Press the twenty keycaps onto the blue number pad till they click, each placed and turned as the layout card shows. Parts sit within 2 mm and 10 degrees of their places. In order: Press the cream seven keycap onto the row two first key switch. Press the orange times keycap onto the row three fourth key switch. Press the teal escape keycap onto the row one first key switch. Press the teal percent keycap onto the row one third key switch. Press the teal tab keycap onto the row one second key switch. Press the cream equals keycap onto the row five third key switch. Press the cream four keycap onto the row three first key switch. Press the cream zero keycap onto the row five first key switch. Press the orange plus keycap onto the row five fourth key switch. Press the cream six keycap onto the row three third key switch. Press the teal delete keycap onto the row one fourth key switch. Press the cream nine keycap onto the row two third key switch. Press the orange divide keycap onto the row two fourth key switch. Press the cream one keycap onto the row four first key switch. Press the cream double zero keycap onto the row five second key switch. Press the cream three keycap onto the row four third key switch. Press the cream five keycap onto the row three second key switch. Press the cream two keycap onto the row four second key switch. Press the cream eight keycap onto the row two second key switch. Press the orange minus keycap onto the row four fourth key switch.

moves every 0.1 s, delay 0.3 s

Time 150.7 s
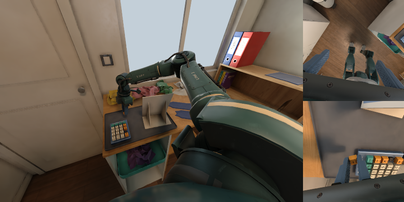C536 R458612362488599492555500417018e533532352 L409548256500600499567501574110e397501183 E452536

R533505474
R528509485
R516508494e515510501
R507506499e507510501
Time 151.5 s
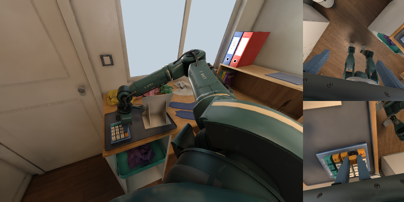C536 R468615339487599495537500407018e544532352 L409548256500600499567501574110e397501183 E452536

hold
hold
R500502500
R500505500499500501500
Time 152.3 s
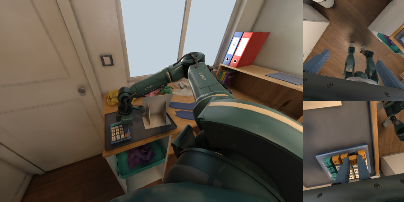C536 R468617339486599494536500407018e544534352 L409548256500600499567501574110e397501183 E452536

R500502500
hold
hold
R500501500500500500503
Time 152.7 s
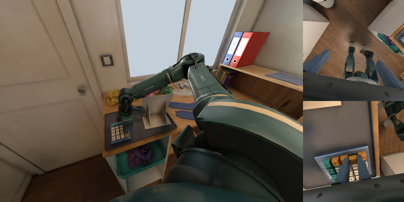C536 R468618339486599494536500407018e544534352 L409548256500600499567501574110e397501183 E452536

hold
R500499500
R500497500
R500495500
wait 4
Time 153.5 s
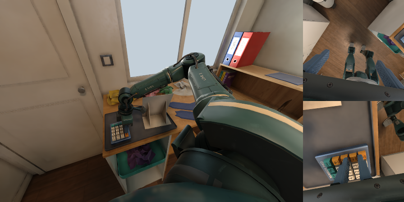C536 R468617339486599494536500407021e545534352 L409548256500600499567501574110e397501183 E452536

hold
R500500500501500496479
R499501500503500492500
R498501499504499491500
R499501499503499492500e479489498
R500500500502500495500
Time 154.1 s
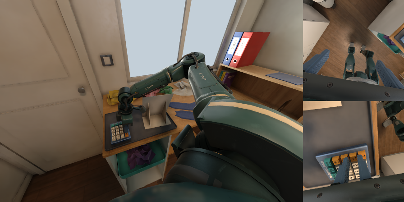C536 R468617339490599495537499407011e541533352 L409548256500600499567501574110e397501183 E452536

R499500501501500498500
R500502500e496497499
R500505500e496496499
R500505500e496496499
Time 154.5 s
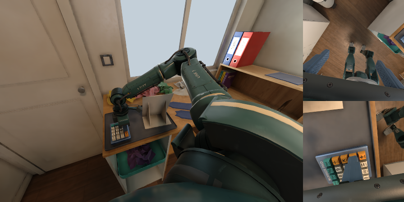C536 R468617339499600499537500407000e535530352 L409548256500600499567501574110e397501183 E452536

R500505500e496497499
hold
hold
hold
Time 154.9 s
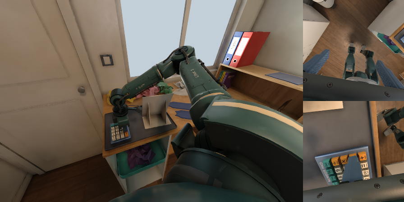C536 R467618339500600500537500407000e533528352 L409548256500600499567501574110e397501183 E452536

R500500500
R500494500e505503501
R500483500e510502501
R500472500e512496500
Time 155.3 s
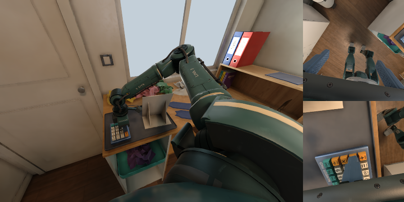C536 R467618339500600499537500407000e533527351 L409548256500600499567501574110e397501183 E452536

R500457500e512486497
R499448500500500500540e512481495
R495452501500500500540e506483495
R490463504500500500540e497487496
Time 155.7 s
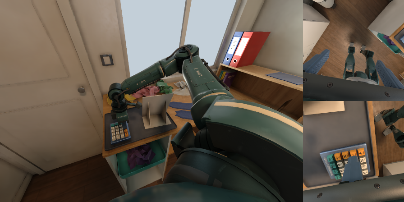C536 R468607339500600499537500407000e538526351 L409548256500600499567501574110e397501183 E452536

R483480508500500499540e485491497
R479494510500500499540
R484500507
R493500503
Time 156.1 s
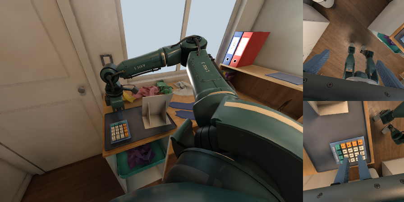C536 R463590341500600500537500407029e537520349 L409548256500600499567501574110e397501183 E452536

R499500501
hold
hold
hold
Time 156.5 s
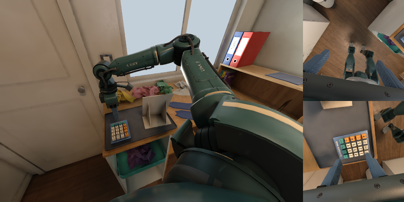C536 R459590343500600500537500407060e532520349 L409548256500600499567501574110e397501183 E452536

hold
hold
hold
hold
